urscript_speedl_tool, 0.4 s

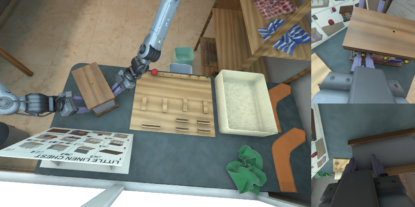R -299 699 270, 53 79 31, -51 0 86, 50. L -172 702 344, -66 64 -38, -50 0 86, 14. Base. Camera 796, 6 92 38, 100 -7 0

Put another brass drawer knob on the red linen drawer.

speedl(in_tool([0.000, 0.000, 0.000, 0.00, 0.00, 0.00]), a=5) # right
rq_move(119) # right
speedl(in_tool([-0.001, 0.000, -0.001, 0.00, 0.00, 0.00]), a=5) # left
rq_move(178) # left
set_base([0.000, 0.000, 0.000])
